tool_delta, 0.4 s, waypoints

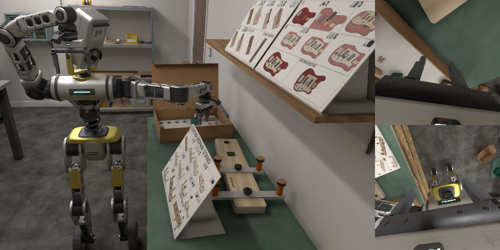R -452 271 1070, 0 100 0, -99 0 -13, 110. L 116 636 1428, -1 100 0, -66 0 -75, 54. Base. Camera 783, 2 42 91, 100 -4 0

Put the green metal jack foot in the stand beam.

R500500500 L385403502501500486500
